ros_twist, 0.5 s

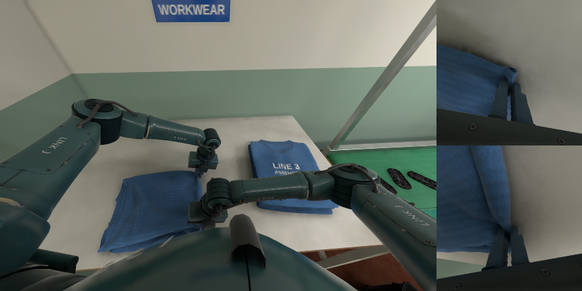R 270 96 21, -7 30 -95, 26 -92 -31, 7. L 463 149 20, -8 28 -96, 27 -92 -29, 7. Base. Head 8 44. Camera 110 11 553, 71 10 -69, 14 -99 0

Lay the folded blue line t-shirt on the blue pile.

right_twist: {linear: {x: -0.003, y: 0.005, z: 0.049}, angular: {x: 0.13, y: 0.02, z: 0.00}}
right_gripper: {position: 0.005}
left_twist: {linear: {x: -0.002, y: -0.001, z: 0.049}, angular: {x: 0.14, y: 0.03, z: -0.01}}
left_gripper: {position: 0.005}
cmd_vel: {linear: {x: 0.000, y: 0.000}, angular: {z: 0.000}}
head: {pan: 0.00, tilt: 0.00}
